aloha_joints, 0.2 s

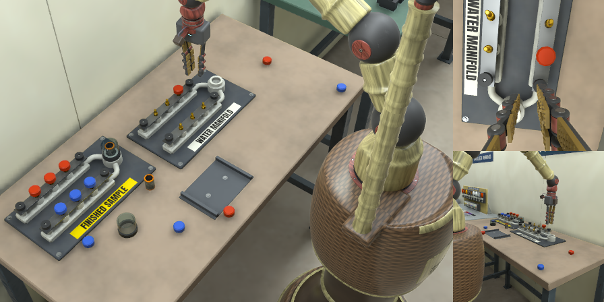R joints -3 28 26 73 0 52 77, 700 34 1010, 0 0 -100, 96 27 0, 25. Torso joints 286. Base. Camera -358 1042 2297, 44 -48 -76, -74 -67 0
[-0.048, 0.492, 0.457, 1.279, 0.005, 0.908, 1.347, 0.19, 0.286, 0.000, 0.000, 0.000]

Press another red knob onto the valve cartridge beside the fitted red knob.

[0.035, 0.467, 0.472, 1.310, 0.005, 0.888, 1.195, 0.34, 0.286, 0.000, 0.000, 0.000]
